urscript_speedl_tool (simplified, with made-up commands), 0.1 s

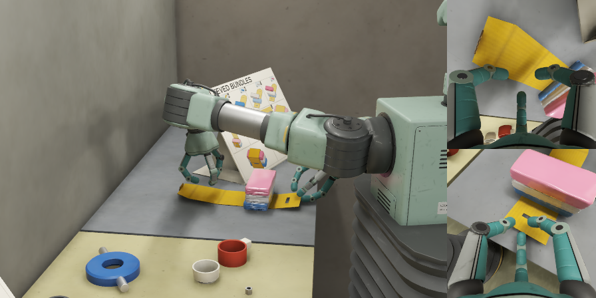R 203 638 1525, -73 64 -23, 5 38 92, 25, tips 0 -21 146, 18 10 147, -18 10 147. L -49 625 1575, 15 99 -3, 62 -7 78, 48, tips 0 32 134, 27 -16 133, -28 -16 134. Base. Camera 674, 0 32 95, 100 1 0

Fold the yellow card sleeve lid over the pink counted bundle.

right: speedl(in_tool([-0.005, -0.020, -0.031, 0.06, 0.10, 0.14]), a=5)
right: rq_move(198)
right: set_thumb([0.000, -0.016, 0.005])
right: set_index([0.010, 0.011, 0.000])
right: set_middle([-0.020, 0.008, 0.002])
left: speedl(in_tool([0.034, -0.017, 0.070, -0.09, -0.11, -0.03]), a=5)
left: rq_move(170)
left: set_thumb([0.000, 0.017, -0.011])
left: set_index([0.036, -0.022, 0.004])
left: set_middle([-0.032, -0.022, -0.001])
set_base([0.000, 0.000, 0.00])
